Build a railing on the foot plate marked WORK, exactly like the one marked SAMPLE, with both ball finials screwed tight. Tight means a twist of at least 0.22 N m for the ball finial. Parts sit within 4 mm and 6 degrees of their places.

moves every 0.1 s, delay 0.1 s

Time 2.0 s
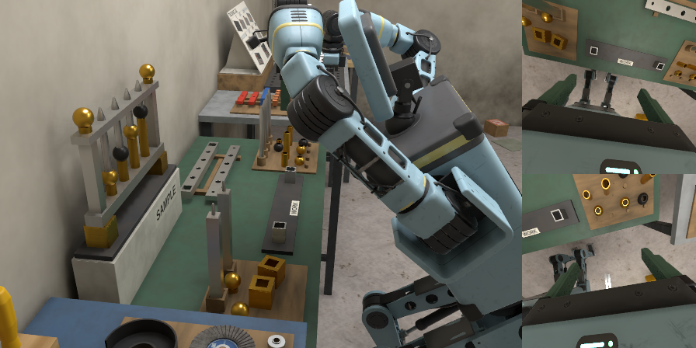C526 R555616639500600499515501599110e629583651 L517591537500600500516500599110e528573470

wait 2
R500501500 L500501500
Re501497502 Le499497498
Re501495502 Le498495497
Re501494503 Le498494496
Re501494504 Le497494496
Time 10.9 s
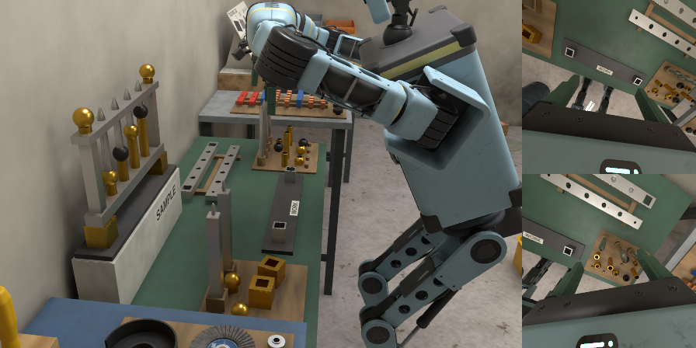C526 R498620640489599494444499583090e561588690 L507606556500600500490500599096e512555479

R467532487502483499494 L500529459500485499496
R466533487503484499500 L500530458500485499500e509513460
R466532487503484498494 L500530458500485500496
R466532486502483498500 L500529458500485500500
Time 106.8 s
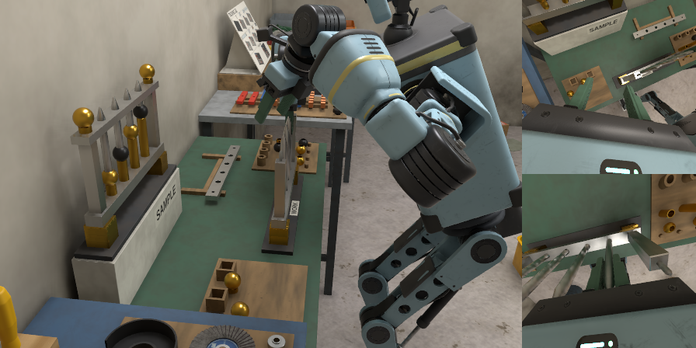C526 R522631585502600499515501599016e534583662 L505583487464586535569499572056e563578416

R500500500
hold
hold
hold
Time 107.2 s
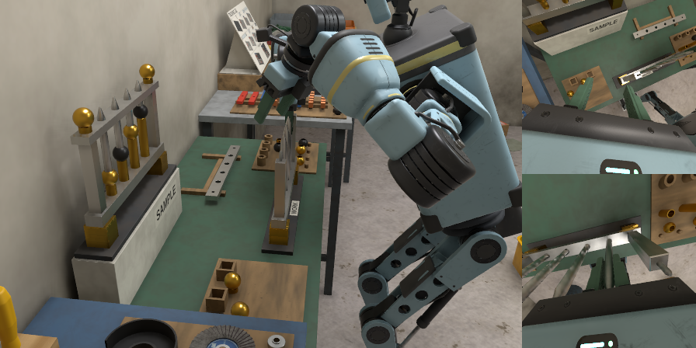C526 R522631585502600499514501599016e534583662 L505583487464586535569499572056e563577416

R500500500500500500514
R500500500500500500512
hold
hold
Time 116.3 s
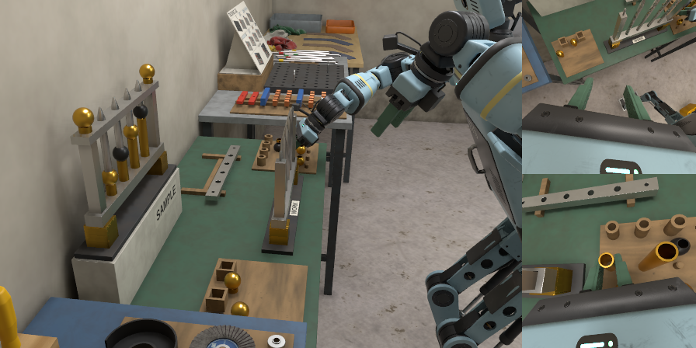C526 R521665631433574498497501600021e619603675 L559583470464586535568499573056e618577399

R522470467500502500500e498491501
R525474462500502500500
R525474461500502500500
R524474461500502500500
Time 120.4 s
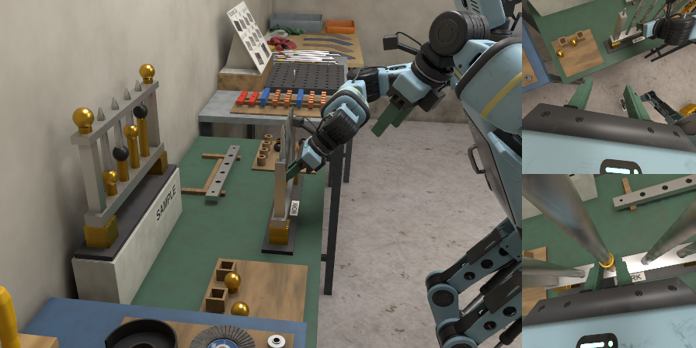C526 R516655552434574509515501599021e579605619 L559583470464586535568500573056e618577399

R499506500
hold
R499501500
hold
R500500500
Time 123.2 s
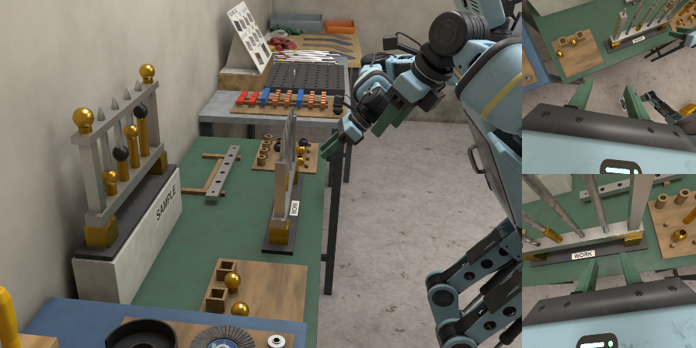C526 R548648589432573504507501600041e601600662 L559583470464586535569499573056e618577399

R503509551500497500500e547494540
R497508551500498500497e546493534
R493509551500498499500e543492527
R488508550500497499500e538492521
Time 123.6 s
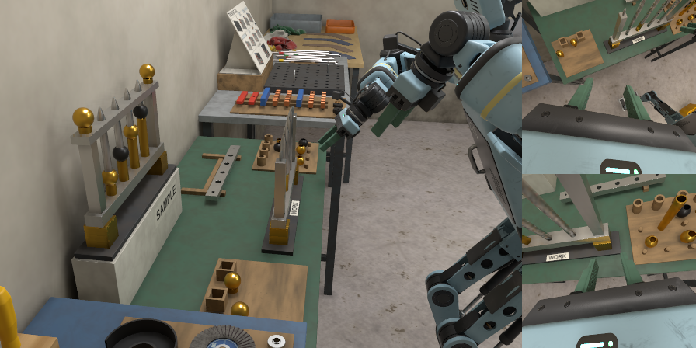C526 R547652612432574501503501600041e621597677 L559583470464586535568499573056e618577399

R485508550501497500500e533493516
R482507549501498500500e525494511
R480506548500498500500e520494508
R478507546500498500500e513496505
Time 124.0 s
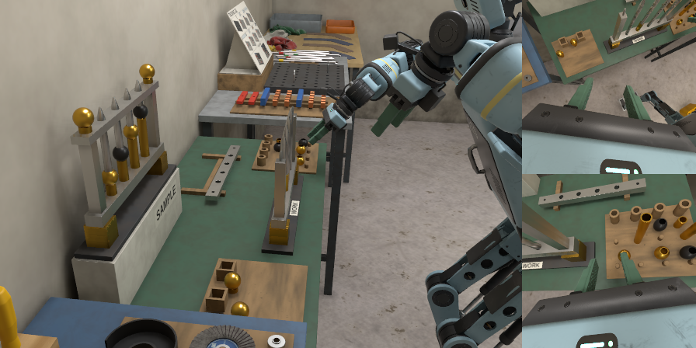C526 R539655633432574499499500600041e633595683 L559583470464586535568499573056e618577399

R478507544500498500500e507495503
R482506534500498500500e502497501
R488503523
R494501512
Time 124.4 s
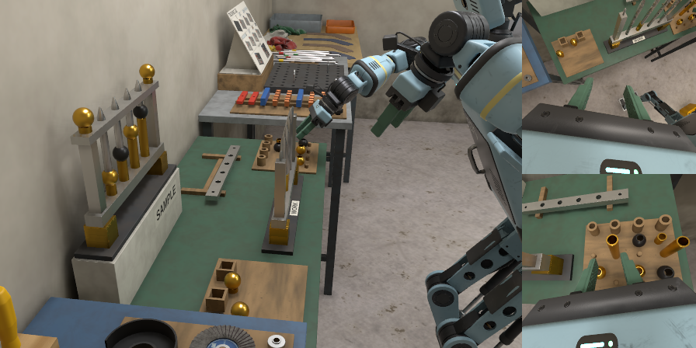C526 R531657648432573497496500600041e634593683 L559583470464586535568499573056e618577399

hold
hold
R497506500
R493512500
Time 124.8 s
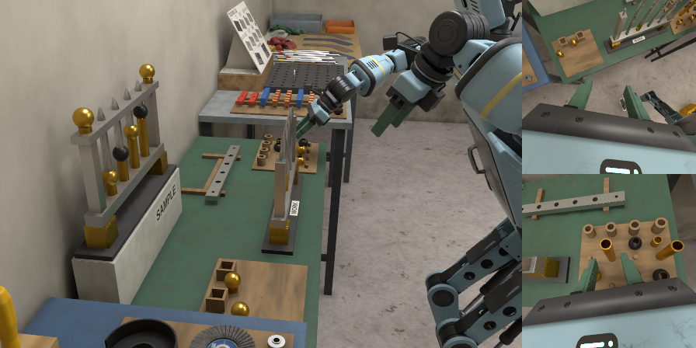C526 R531658650432573498497500600041e634594683 L559583470464586535568499573056e618577399

R490518499499499500500
R487521499
R487523499
R488521499
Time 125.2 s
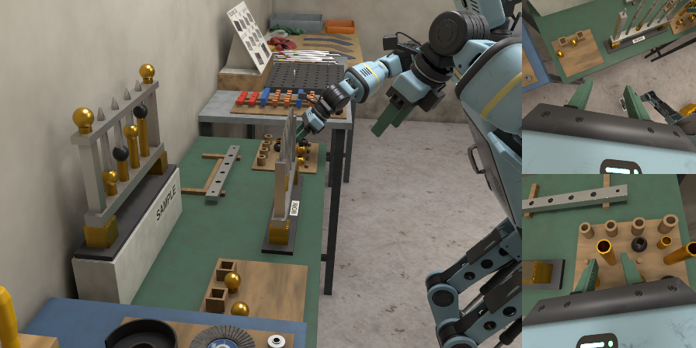C526 R525667649432573496496501600041e628598680 L559583470464586535568499573056e618577399

R490518500
R492514500
R495507500
hold
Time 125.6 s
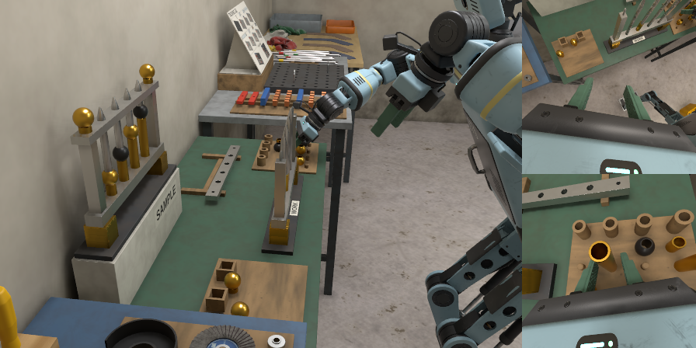C526 R522673649432573496496501600041e624601678 L559583470464586535568499573056e618577399

hold
R501500500500500500460
hold
hold
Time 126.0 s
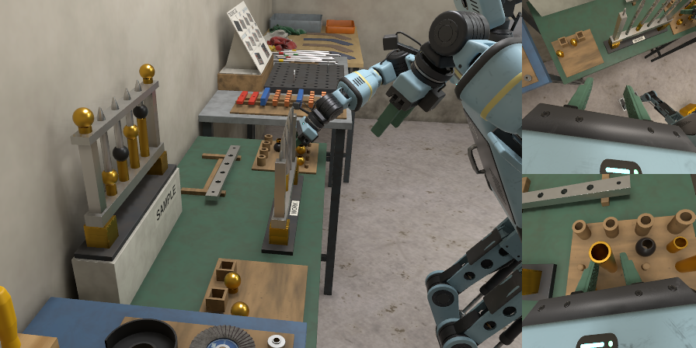C526 R522673649432573496496501600022e624601678 L559583470464586535568499573056e618577399

hold
R500499500
R500492500
R500481500
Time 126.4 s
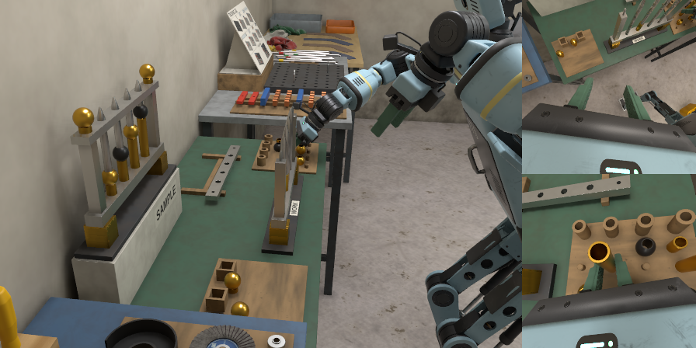C526 R522672649432573496496501600022e625600678 L559583470464586535568499573056e618577399

R500466500500501500500e505482505
R500454499
R498448495500501499500
R495450489500502499500
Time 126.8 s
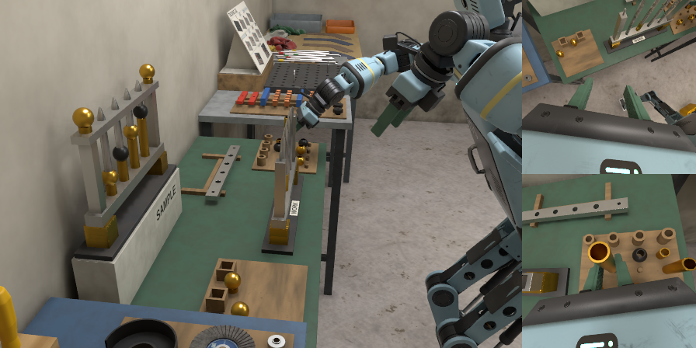C526 R522654648432573497497501600022e627593680 L559583470464586535568499573056e618577399

R490454480500502500500
R486459473500502500500e480485491
R484467471500502500500e476486488
R486475472500502500500
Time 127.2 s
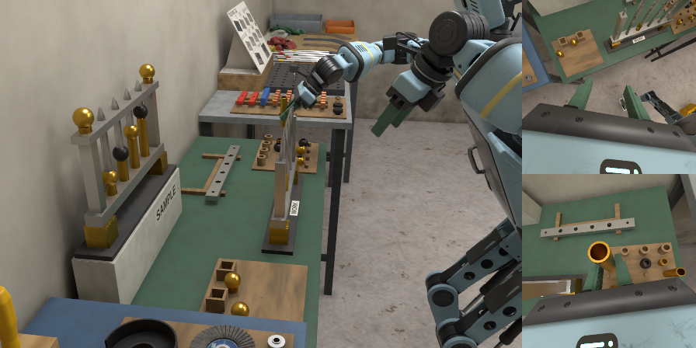C526 R516636638432574499500501600022e619586677 L559583470464586535568499573056e618577400

R488479472500502501500
R490478470500502501500
R493475464500503500500
R497472459500503500500e475485480
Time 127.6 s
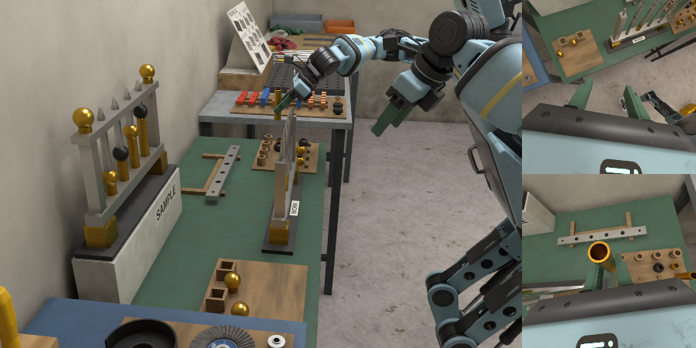C526 R512626624432574502504501600022e610583671 L559583470464586535568500573056e618577400

R502471456500503500500e477481479
R506471456500503500500
R509471456500503500500
R512474457500503500500
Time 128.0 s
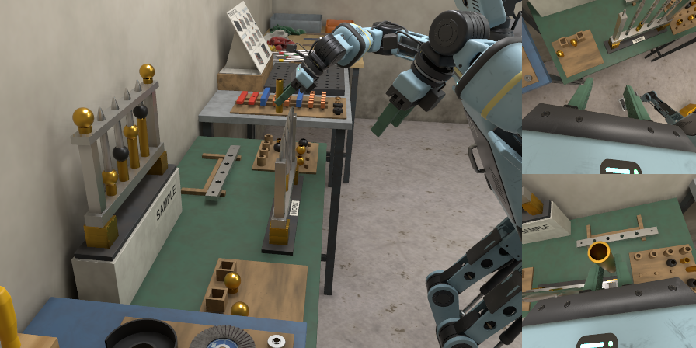C526 R514614605433574505509501600022e600576661 L559583470464586535568499573056e619577399

R513473458500503500500e482480476
R513476462500503500500
R511482471500502500500
R508487480500501500500
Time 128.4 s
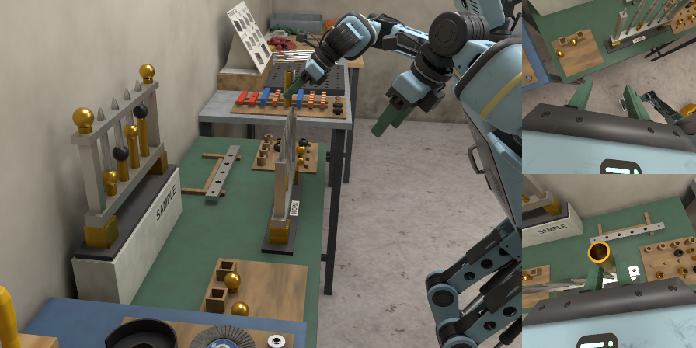C526 R519604589433574508513501599022e594568652 L559583470464586535568499573056e618577399

R504494490500501500500
hold
R500500500
hold
R500501500
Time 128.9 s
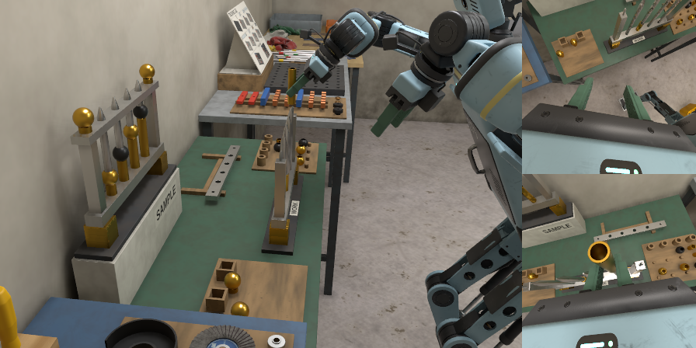C526 R520602586433574508514501599022e592567650 L559583470464586535568499573056e618577399

R500506500
R500512500
R500517500
R500520500
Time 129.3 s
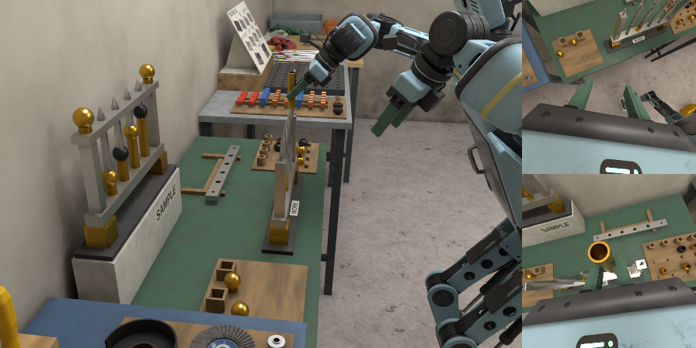C526 R520607586433574508513501599022e592570650 L559583470464586535568499573056e618577399

R500525500e498510500
R500530500e498511500
R500536500e498518502
R500541500e497520500
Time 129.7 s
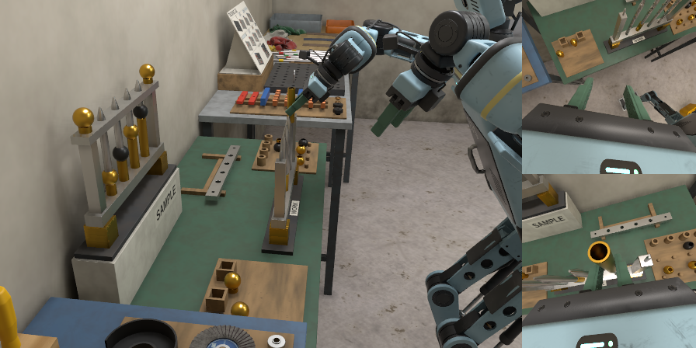C526 R520620586433574508514501599022e591576651 L559583470464586535568499573056e618577399

R500542500
R500541500
R501543500
R501541500e498521497
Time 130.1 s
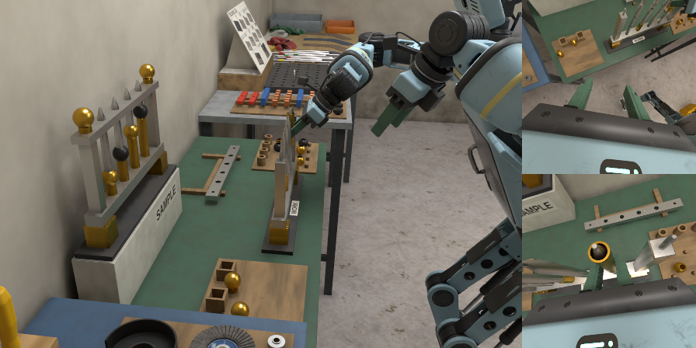C526 R520639586433574508514501599022e590586650 L559583470464586535568499573056e618577399

R500534500e499516498
R500527500e499515497
R501520500e500511499
R501513501500500501500e500507499
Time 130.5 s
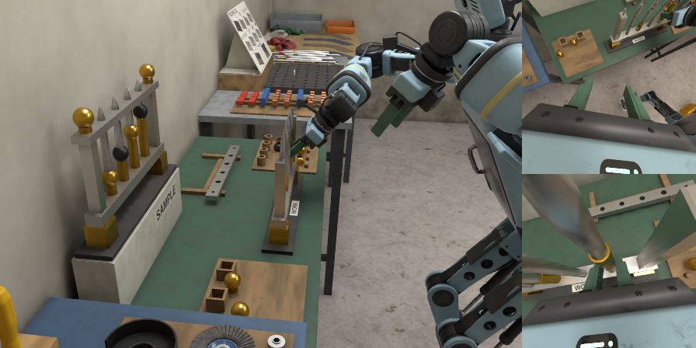C526 R521652586433574508514501599022e590593649 L559583470464586535568499573056e618577399

R500507500
R500502500
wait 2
R500500500500500500515
R500500500500500500514
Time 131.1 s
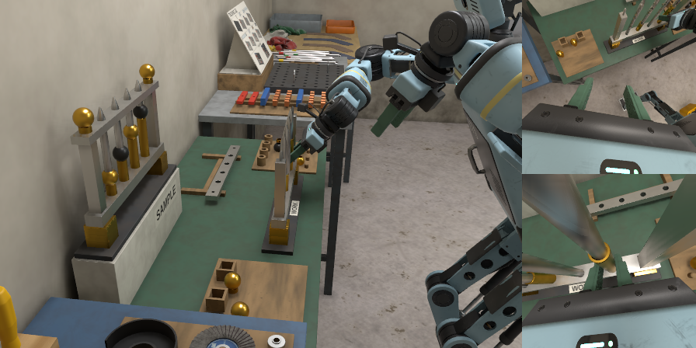C526 R521654586433574508514501599022e590594649 L559583470464586535568499573056e618577399

hold
hold
R503497500
R508491499
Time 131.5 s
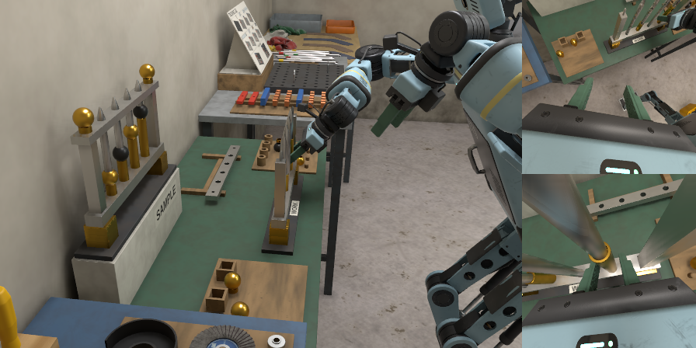C526 R521653586433574508513501599036e590593649 L559583470464586535568499573056e618577399

R514483498
R519475498
R518472501e505483508
R514474506500499500500
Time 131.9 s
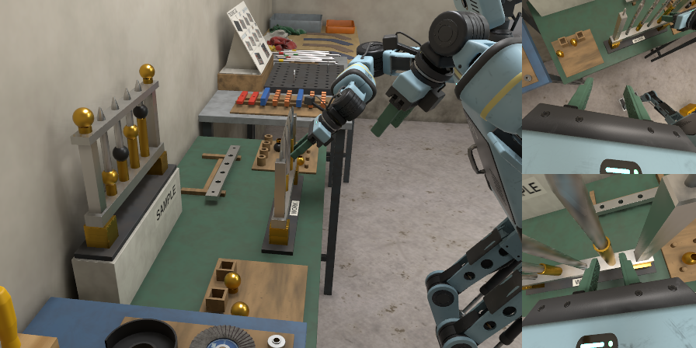C526 R527645585433574508513501599036e592588652 L559583470464586535568499573056e618577399

R515483516501499500505
R523496529501499499500
R529503537500498500500e534499537
R532506540500497500500e540500537
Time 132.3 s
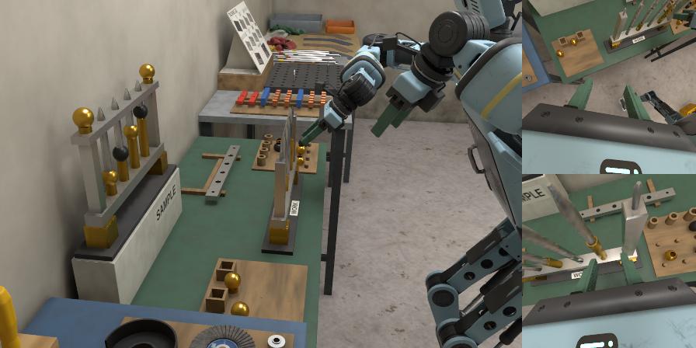C526 R536640594433574508512500599041e602586664 L559583470464586535569499573056e618577399

R532506540e545502537
R530506541500498500500e551503535
R525508544500498499500e555502532
R519508547500498499500
